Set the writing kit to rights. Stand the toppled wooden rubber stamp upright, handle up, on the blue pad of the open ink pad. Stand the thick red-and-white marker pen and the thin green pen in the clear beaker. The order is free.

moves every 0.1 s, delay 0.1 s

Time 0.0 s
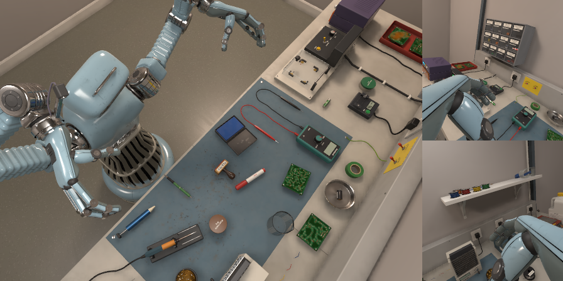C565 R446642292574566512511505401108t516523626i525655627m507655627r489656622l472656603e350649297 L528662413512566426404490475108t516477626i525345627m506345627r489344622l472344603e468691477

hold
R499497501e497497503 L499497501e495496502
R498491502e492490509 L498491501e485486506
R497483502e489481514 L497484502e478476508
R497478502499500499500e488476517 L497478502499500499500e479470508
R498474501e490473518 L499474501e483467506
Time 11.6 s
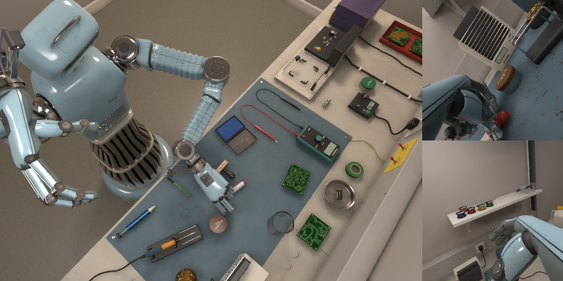C565 R446609292574566512511505401108t516523626i525655627m507655627r489656622l472656603e340609316 L513737301534594505446515583035t516437627i525386627m507385627r491437572l480439562e506680398

Lt500495500i500505500m500505500
Lt500496501i500505500m500505500
Lt500496500i500505500m500505500
Lt500494499i500505500m500505500
L501501500i500505500m500505500
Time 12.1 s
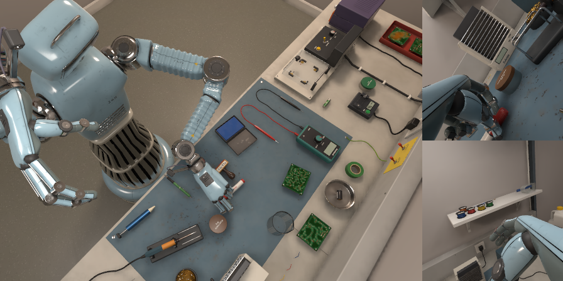C565 R446609292574566512511505401108t516523626i525655627m507655627r489656622l472656603e340609316 L512737301534594505446515583020t516430627i525394627m507394627r491437572l480439562e506680398

Lt500500502i500499500m500505500
Lt501502501i500499500m500505500
Lt501500500i500502500m500500499r500500499
Lt501495497i499504499m500500499r500500497l500500497
Lt501491497i499506499m500501499r500501496l501500496
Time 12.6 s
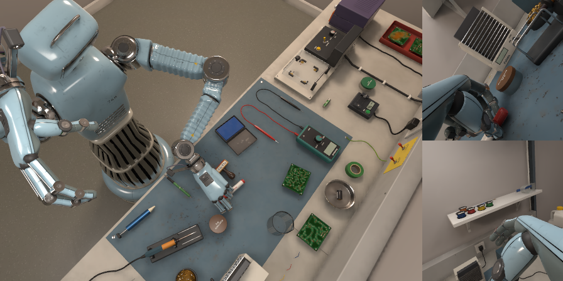C565 R446609292574566512511505401108t516523626i525655627m507655627r489656622l472656603e340609316 L512736301534594505446515583017t515430628i526395627m507398627r491437571l480439562e506680398

Lt501492498m500503499r500500496
R500500500 Lt501493499i499507499m500507499r500500496l501500496
Lt502492497r499500496
Lt502491496r499500496l500500497
Lr499500496l500500497
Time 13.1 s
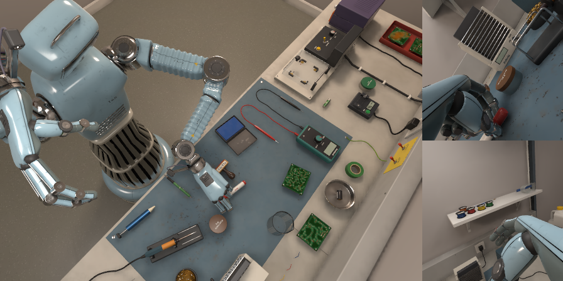C565 R446609292574566512511505401108t516523626i525655627m507655627r489656622l472656603e340609316 L512736301534594505446515583013t515428627i525398627m507399627r491438565l479439556e506680398

L501495500498500500500r500500496l500500497
L501482500497498501500
L501472501494496502500r500499497l500499497
L500469502489493504500t501494498i500505499m499504499e502491507
L501470502486491505500r499498498e501494506
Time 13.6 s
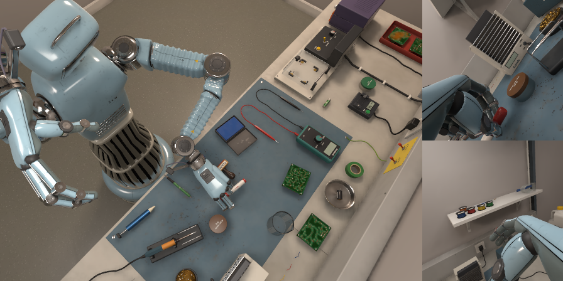C565 R446609292574566512512505401108t516523626i525655627m507655627r489656622l472656603e340609316 L513728301531595500442520579012t515427626i525398627m507399627r491438560l478438552e506678400

L503471501485490505500e501498505
L505472500485490506500i499504499r499498499
L507474498486490506500t502493498
L510474497486490505500
L512475496486490505500
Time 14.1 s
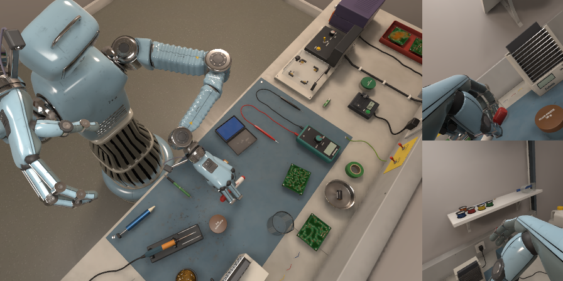C565 R446609292574566512512505401108t516523626i525655627m507655627r489656622l472656603e340609316 L515712300523595478425532559013t516428626i526398627m506399627r490436558l478438551e507677403

L514477495486491505500t501493498m500504499
L515479494486491505500e499500496
L517480493485490505500t501492497i499505499e499500494
L518481492485490505500t501493498
L518483492486490505500t501492497
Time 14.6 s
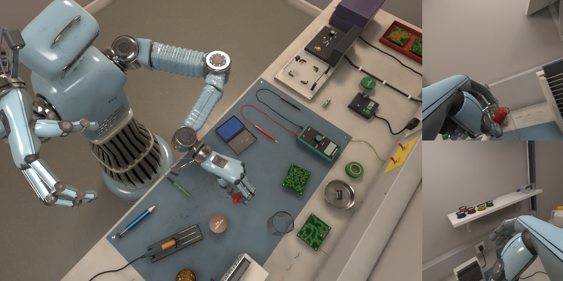C565 R446609292574566512511505401108t516523626i525655627m507655627r489656622l472656603e340609316 L524700295519588456413536534013t516428626i526398627m507399627r490436558l478438551e507677401

L519483492486490505500m500505498
L519483492485490505500t501491497i499506499m500506498
L519484491485491505500
L520485491486491505500
L520486491486490505500e495501485
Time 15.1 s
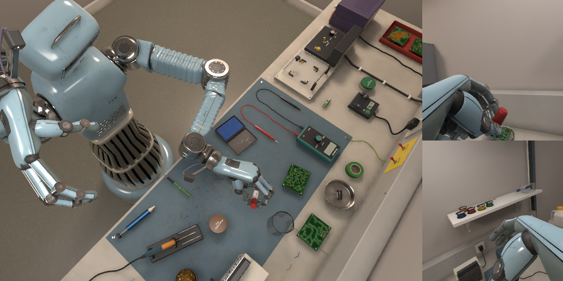C565 R446609292574566512511505401108t516523626i525655627m507655627r489656622l472656603e340609316 L535690289521575437405532507012t515428626i525398628m507400627r490436558l478438551e505681395

L520487490485490505500e494501483
L521489489485490505500e493504481
L522494489486490505500e492505480
L523498488485490505500e491505480
L523502488485490505500
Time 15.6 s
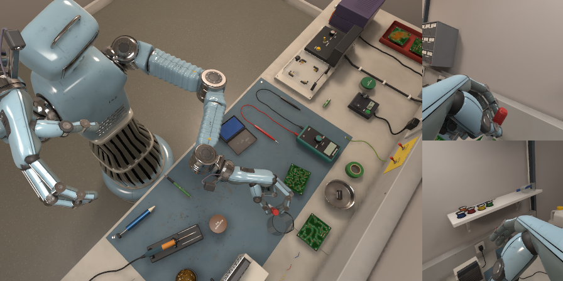C565 R446609292574566512511505401108t516523626i525655627m507655627r489656622l472656603e340609316 L547684283527558423404520481012t515428626i525398628m507400627r490436558l478438551e502682385

L522505489486490505500
L516504491490493503500
L507502496495497501500
hold
Lt502493498i500504499m500504499
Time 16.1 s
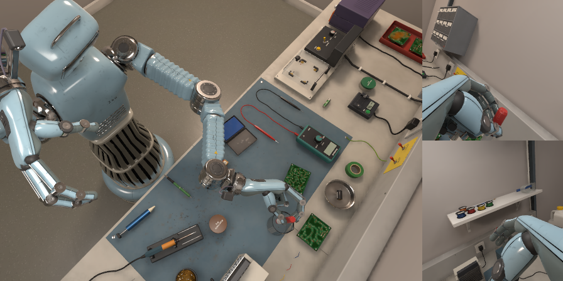C565 R446609292574566512511505401108t516523626i525655627m507655627r489656622l472656603e340609316 L556685278533545417406508467012t515428626i525398628m507400627r490436558l478438551e497684376

hold
L500506500501500499500
L500516501503500498500
L500525501504501497500
L500530500504501496500e499512502
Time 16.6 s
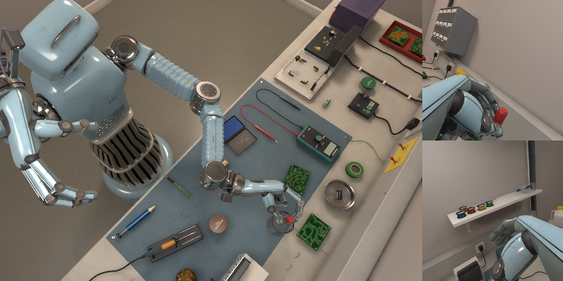C565 R446609292574566512511505401108t516523626i525655627m507655627r489656622l472656603e340609316 L556690278534547418406512467013t516428627i526398628m507400627r490436558l478438551e496686376

L499531501504500496500
L499530502504500497500t501492497m499505498
L500529503503501498500t501493497
L501525504t501493498m499504499
L501520504
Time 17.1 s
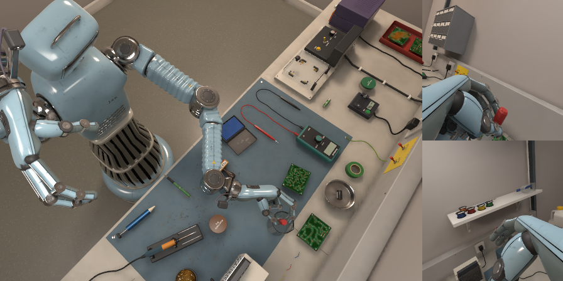C565 R446609292574566512511505401108t516523626i525655627m507655627r489656622l472656603e340609316 L556707279536550421407519469013t516428626i526398628m507400627r490436558l478438551e495694377

L500515503
L499509502
hold
L500500500
hold
hold
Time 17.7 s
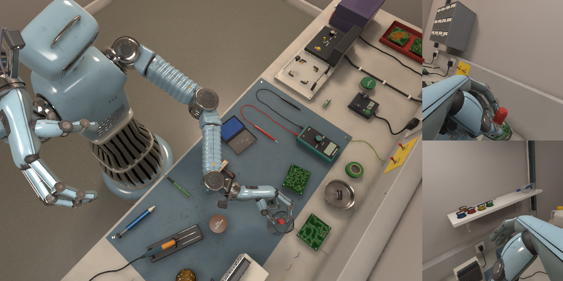C565 R446609292574566512511505401108t516523626i525655627m507655627r489656622l472656603e340609316 L556713280536550421407519470013t516428627i526398628m506399627r490436558l478438551e495698378

Lt501497499i499502500m500502500
Lt501500500i500501500m500501500
Lt500502500i500498500m500498500
Lt500503501i500496500m500496500
Lt500507500i501488499m500488499r500500502l500500502
Lt500511500i500488499m500487500r501503505l500500504
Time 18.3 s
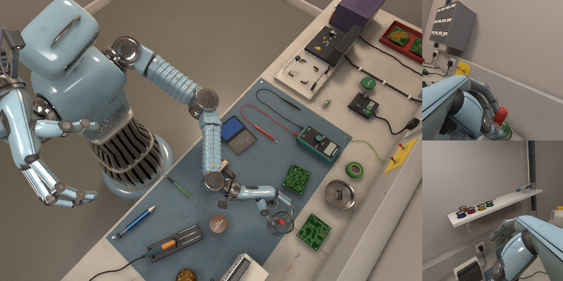C565 R446609292574566512511505401108t516523626i525655627m507655627r489656622l472656603e340609316 L556713280536550421407519469017t516430627i526395628m506397627r490436558l478438551e495698378

Lt501504498i499493499m500491500r500501508l501501504
Lt501500497i499498500r500500505l502501507
Lt501500498r500500503l502501506
Lt500498501r500500503l501499503
Lt499501503l501500502
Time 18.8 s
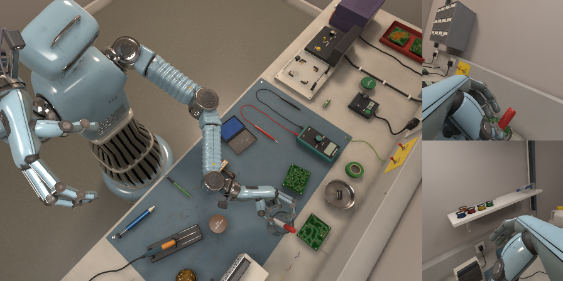C565 R446609292574566512511505401108t516523626i525655627m507655627r489656622l472656603e340609316 L556713280536550421407519469035t517437625i526385627m506385627r491438566l479439560e495698378

Lt499503500r500500503l501500502
Lt500499498r500500503
Lr500500503l501500502
hold
Lr500499502
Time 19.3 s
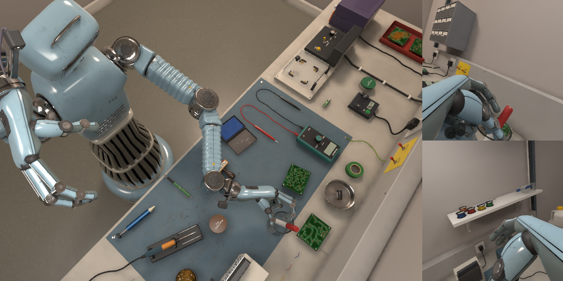C565 R446609292574566512511505401108t516523626i525655627m507655627r489656622l472656603e340609316 L556713280536550421407519469035t516436627i526385627m506385627r491437570l480439563e495698378

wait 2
L499485501t500495499i500505500m500505500e504490501
L499470502501500499500e507483503
L496466504505504497500i500505500e510483509
L492471505508508495500t500498500i500501500m500501500r499500499l500500499e513484516
L487478507510510494500t500502500r499500500
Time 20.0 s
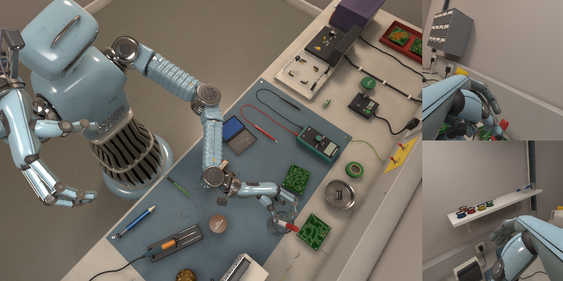C565 R446609292574566512511505401108t516523626i525655627m507655627r489656622l472656603e340609316 L555703281535552422406522472025t517431626i526389627m506390627r491437572l480439563e497693380

L482486508511512493500t500499500i499502500m500502500r500500499l500500498
L479492509511512492500t500501500i500501500m500501500r500500501l501500500
L478496510512512492500
L477498510511513492500
L477500510511513492500
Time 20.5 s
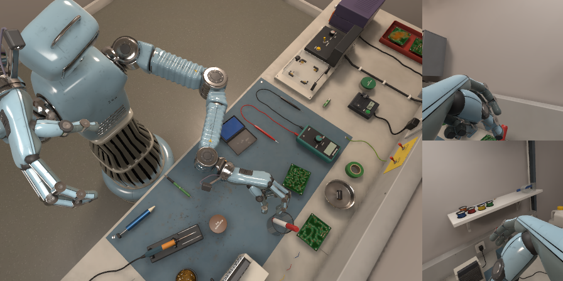C565 R446609292574566512512505401108t516523626i525655627m507655627r489656622l472656603e340609316 L545696286527563428408538499024t517431626i526391627m506391627r491437572l479439563e504687393

L477502510511513493500e506489523
L477502510510513493500e505487522
L476502510510513492500e505488524
L476503510510514492500e503489521
L477504509510514492500e502490521
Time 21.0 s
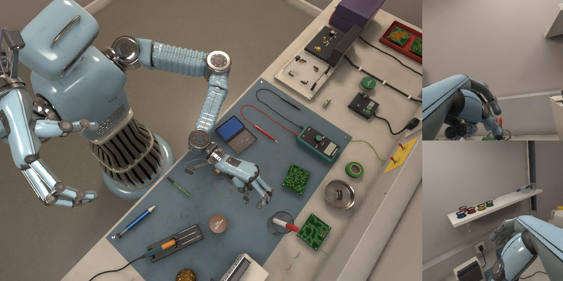C565 R446609292574566512512505401108t516523626i525655627m507655627r489656622l472656603e340609316 L532697292521574436418549529024t517432626i526391627m506391627r491437572l480439563e507681407

L476504510509514492500e501489519
L476505510509514492500
L477505509509514492500
L477505509508514492500
L476506510508515492500
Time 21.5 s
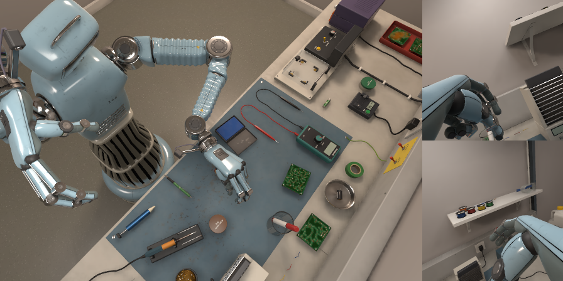C565 R446609292574566512512505401108t516523626i525655627m507655627r489656622l472656603e340609316 L518700298518581445438553558024t517432626i526391627m506391627r491437572l480439563e508676418

L476507510508515493500
L477507510508515493500
L477508510507515492500e498486515
L477508510507515492500
L477508509507515493500
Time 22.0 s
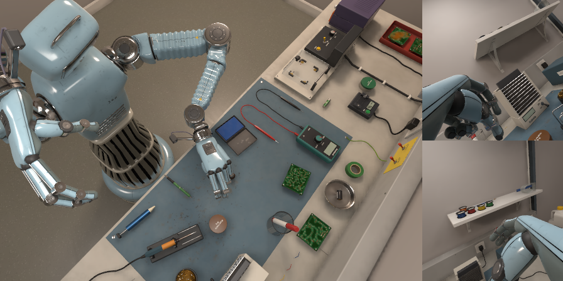C565 R446609292574566512512505401108t516523626i525655627m507655627r489656622l472656603e340609316 L505705303516586452467550580024t517432626i526391627m506391627r491437572l480439563e507670427

L477508509507515493500
L477509510506515493500
L477510510506516493500
L478510509506516493500
L478510509506516494500
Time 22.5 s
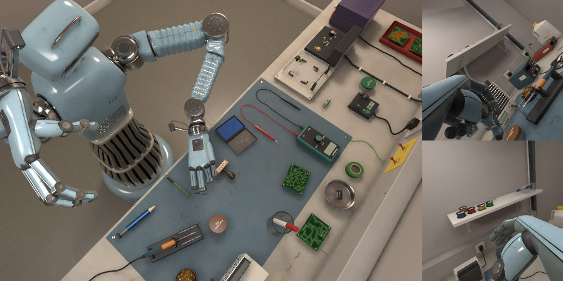C565 R446609292574566512512505401108t516523626i525655627m507655627r489656622l472656603e340609316 L492710309517590459499542591024t517432626i526391627m506391627r491437572l480439563e505665432

L478510510505516494500
L478510510505516494500
L478511509505517494500
L478511509505517494500
L478511510505517494500
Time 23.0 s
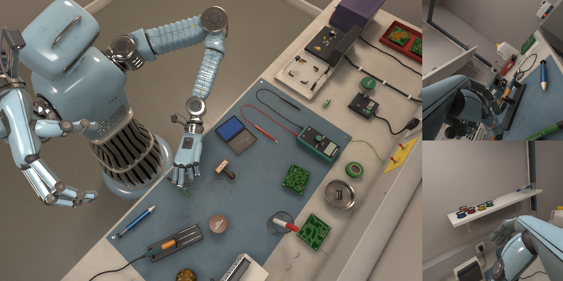C565 R446609292574566512511505401108t516523626i525655627m507655627r489656622l472656603e340609316 L481715314516591462529532590024t517432626i526391627m506391627r491437572l480439563e505659432

L478510510505517494500
L478510509504517495500
L480510508504516496500
L488506506503509497500
L496501502
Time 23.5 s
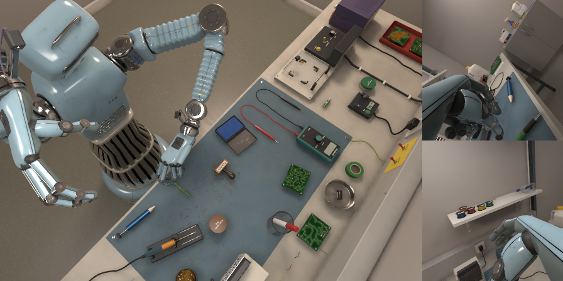C565 R446609292574566512511505401108t516523626i525655627m507655627r489656622l472656603e340609316 L468722320514593465563519575024t517432626i526391627m506391627r491437572l480439563e504652426

hold
hold
L503506492507501503500
L505513486514501506500
L506516483516500507500
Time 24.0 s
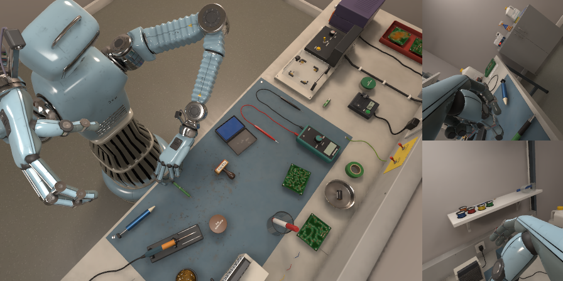C565 R446609293574566512512505401108t516523626i525655627m507655627r489656622l472656603e340609316 L467724319512594469565516575024t517432626i526391627m506391627r491437572l480439563e504649422

L506516485516499506500
L505517489515499505500e493491462
L503518493513500504500e495500468
L502518497508500503500e498505480
L501515499e501507492
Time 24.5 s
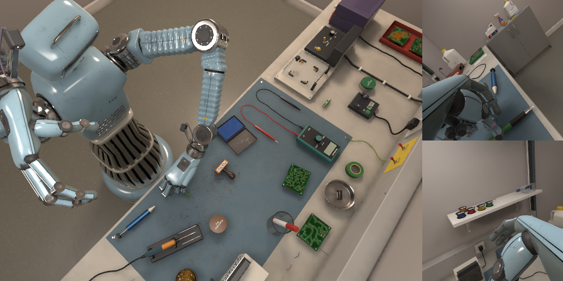C565 R446609292574566512511505401108t516523626i525655627m507655627r489656622l472656603e340609316 L469734314501600498564501577024t517432626i526391627m506391627r491437572l480439563e501643399

L500508500e502506498
Le501502501
hold
hold
Lt500499502i500505501m500505500
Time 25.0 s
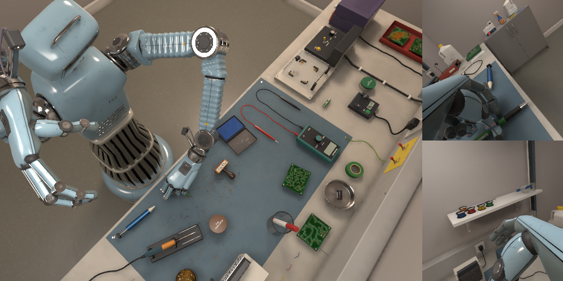C565 R446609292574566512511505401108t516523626i525655627m507655627r489656622l472656603e340609316 L469737313499600500563500577024t517432626i526391627m506391627r491437572l480439563e501645397

Lt500497500
Lt500495500m500505500
Li499506500m500505500
Li499506500m500505500
Li500506500m500505500
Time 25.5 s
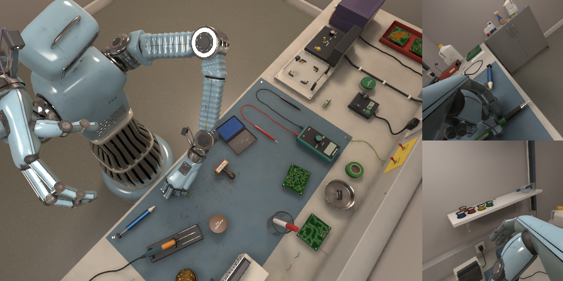C565 R446609292574566512511505401108t516523626i525655627m507655627r489656622l472656603e340609316 L469737313499600500563500577016t517428627i526394628m506396627r491437572l480439563e501645397

Li500505500m500504500
Lt499494499i500505500m500504500
Lt499495500i500506500m500504500
Lt500499500i500501500m500499500
Lt500498498i499501499m500500499r500500499l500500499
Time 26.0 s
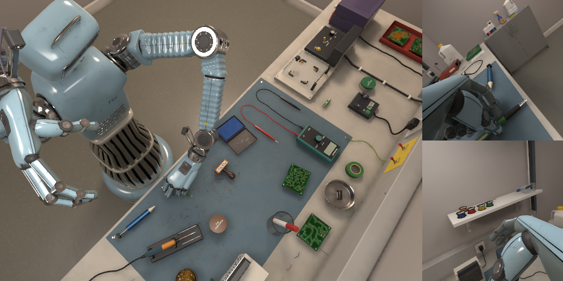C565 R446609292574566512512505401108t516523626i525655627m507655627r489656622l472656603e340609316 L470737314500600500563500577005t516424627i526402628m506403627r491437572l480439563e501645397

Lt500497498m500501499r500500496l501500497
R500500500
Lr500500496l501500497
Lr500500496l500500497
Ll500500497
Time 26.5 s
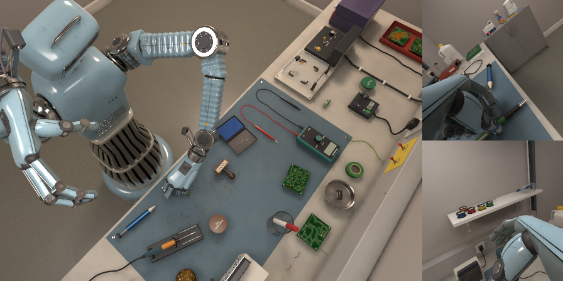C565 R446609292574566512511505401108t516523626i525655627m507655627r489656622l472656603e340609316 L470737313500600501563500577005t516424626i525402627m507403627r491437568l480439560e501645397

Lr499500497l500500497
L499501501
L493501505
L486501510500501500500
L482501515
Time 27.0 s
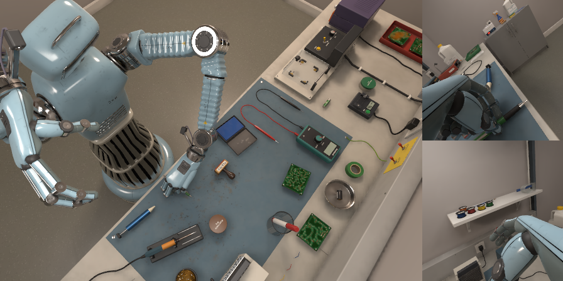C565 R446609292574566512511505401108t516523626i525655627m507655627r489656622l472656603e340609316 L468737315500600500563500577005t516424626i525402627m507403627r490437564l479439556e501644398

L480501516500501500500
L483500514
L487500511500501500500
L492500506
hold
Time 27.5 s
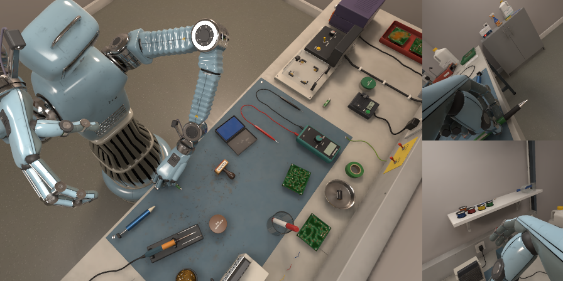C565 R446609292574566512512505401108t516523626i525655627m507655627r489656622l472656603e340609316 L460737321500600500565499576005t516424626i525402627m507403627r490437564l479439556e501643401

hold
hold
Lt501499500i500501500m500501500
Lt499500500i500501500m500501500
Lt500502500i500498500m500498500
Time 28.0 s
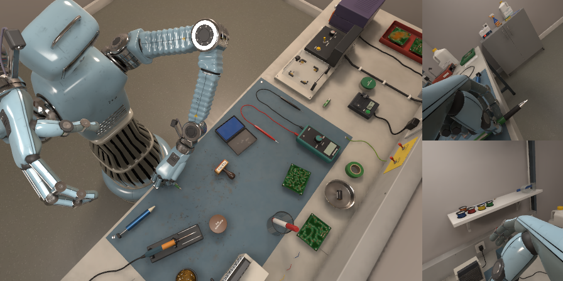C565 R446609292574566512512505401108t516523626i525655627m507655627r489656622l472656603e340609316 L459737321500600501565499576005t516424626i525402627m507403627r490437564l479439556e501643401

Lt500504500i500495500m500495500
Lt500507501i501488500m500487500r500500502l500500502
Lt501509499i500490500r500500503
Lt501509499m500493500r500499504l501500502
Lt501503498r500499504l501500502
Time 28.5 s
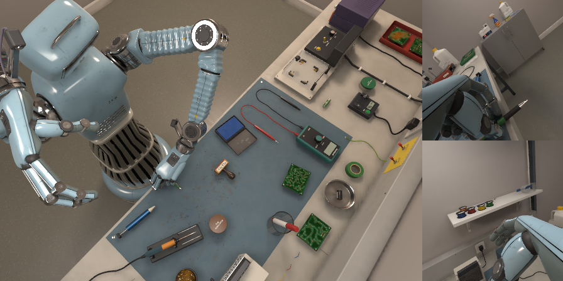C565 R446609292574566512512505401108t516523626i525655627m507655627r489656622l472656603e340609316 L459737321500600501565499576025t516432626i526391627m507391627r490438566l478439558e501643401

Lt500497500r500500503l501500502
Lt500496501r500500503l501500502
L500501500t500496499l501500502
Lt500498497l501500502
L498500502t500500499
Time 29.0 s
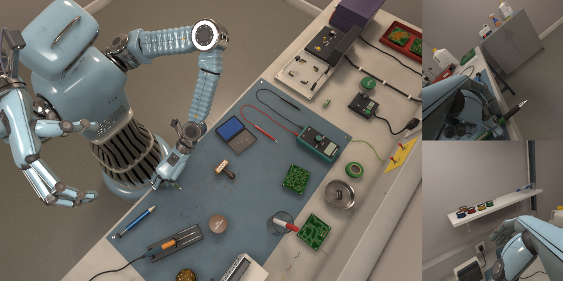C565 R446609292574566512511505401108t516523626i525655627m507655627r489656622l472656603e340609316 L459737321500600501565500576024t517431627i525390627m507390627r491437571l479439561e501643401

L494498505l501500501
L490497509497500500500
L488498511491500498500
L487499512488500497500
L487500513487499498500
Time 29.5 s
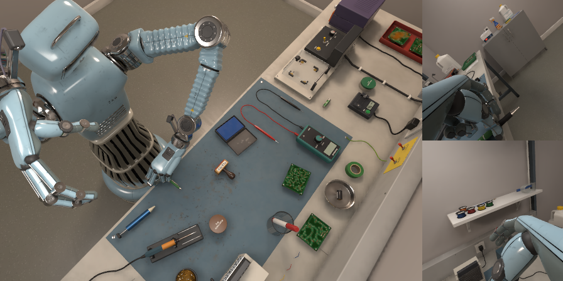C565 R446609292574566512512505401108t516523626i525655627m507655627r489656622l472656603e340609316 L455737325502600492565505576025t517431626i525390627m507390627r491437571l480439562e502645407

L489502511488499498500
L493505507491500498500
L497505504494500499500
hold
hold
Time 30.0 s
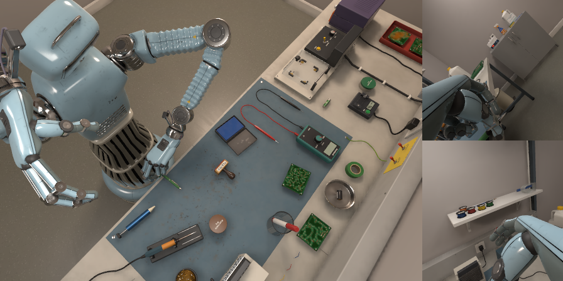C565 R446609292574566512512505401108t516523626i525655627m507655627r489656622l472656603e340609316 L451738329506597475564515575025t517431626i525390627m507390627r491437571l480439562e506659420

hold
Lt499500502i500505500m500505500
Lt500497500
Lt500495500i500505500m500505500
Li500505500m500505500
Li500505500m500505500
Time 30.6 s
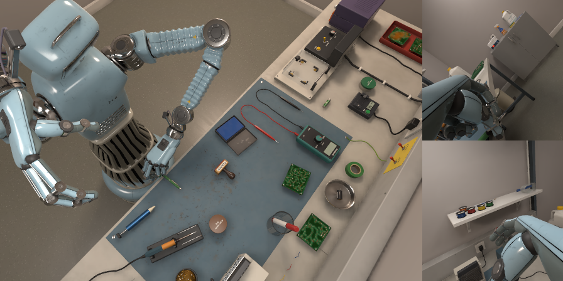C565 R446609292574566512511505401108t516523626i525655627m507655627r489656622l472656603e340609316 L451738328506597475564516575017t516429627i525395627m507395627r491437571l480439562e507660421

Li500505500m500505500
Li500505500m500505500
Lt500493499i500505500m500505500
Lt500495500i500505500m500505500
Lt500498500i500500499m500500499
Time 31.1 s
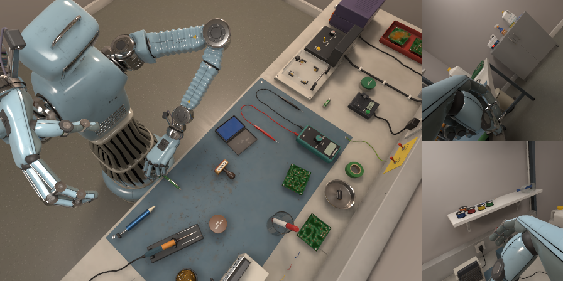C565 R446609292574566512511505401108t516523626i525655627m507655627r489656622l472656603e340609316 L451738328506597475564516575006t516425627i526402628m507402627r491437571l480439562e507660421

Lt500496498i499502499m500502499r500500498l501500498
Lt501492496i499504498m500503498r500501496l501500497
Lt501492496m500504498l501500496
Lt501492497m499505498r500500496l501500497
Li499505499r500500496l501500497
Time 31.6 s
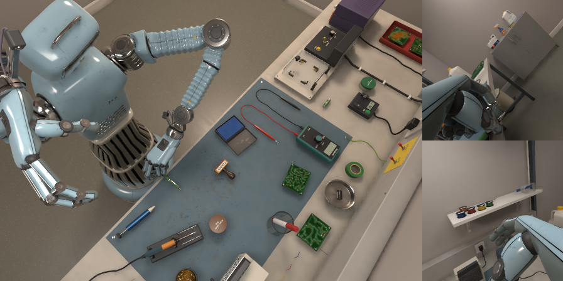C565 R446609292574566512511505401108t516523626i525655627m507655627r489656622l472656603e340609316 L451738328506597475564516575004t516423626i526402627m507403627r491438568l480439559e507660421

Lr500500496l500500497
Lr499500496l500500497
L500498500m500504499r499500496l500500497
L500485500500499502500
L500470500499497504500r500499497l500499497
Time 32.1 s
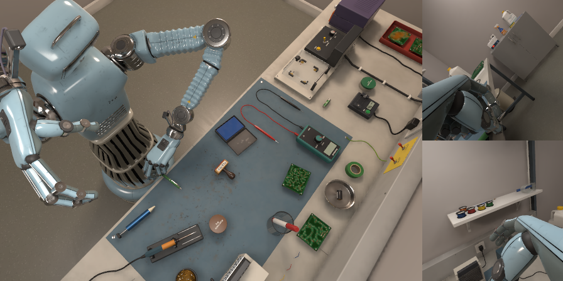C565 R446609292574566512511505401108t516523626i525655627m507655627r489656622l472656603e340609316 L451738328506597475564516575004t516423626i526403627m506403627r491438563l479439554e506660421

L501461500499493508500
L504458499498490513500
L512459497498489515500r499498498
L521463494498489515500
L529468490498489515500
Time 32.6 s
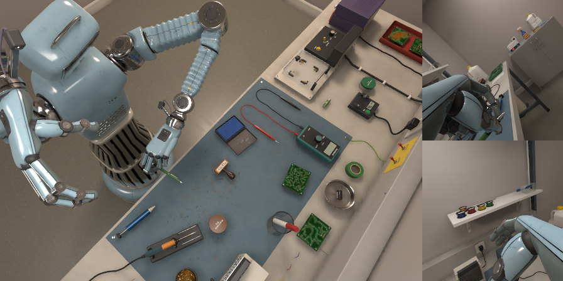C565 R446609292574566512512505401108t516523626i525655627m507655627r489656622l472656603e340609316 L453717328492596473549528583004t516423626i526403627m506403627r491437559l478438552e503652432

L535475487498489515500
L538480485498489515500
L540485485497489515500
L541487485497488515500
L541487486498488515500
